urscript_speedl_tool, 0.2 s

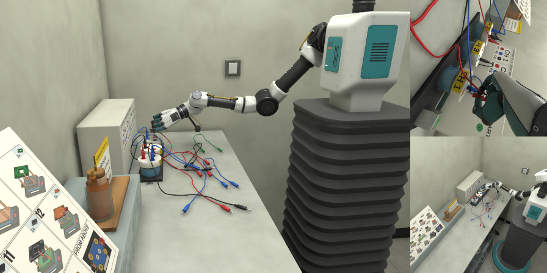R -238 398 1255, -90 39 21, -23 0 -97, 0, tips 17 37 107, 18 56 109, 7 45 62, -10 44 56, -22 42 50. Base. Camera 512, 0 33 95, 100 0 0

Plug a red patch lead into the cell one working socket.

speedl(in_tool([-0.001, 0.000, -0.004, 0.00, 0.00, 0.00]), a=5)
rq_move(255)
set_thumb([0.000, 0.000, 0.000])
set_index([0.000, 0.000, 0.000])
set_middle([0.000, 0.000, 0.000])
set_ring([0.000, 0.000, 0.000])
set_little([0.000, 0.000, 0.000])
set_base([0.000, 0.000, 0.00])
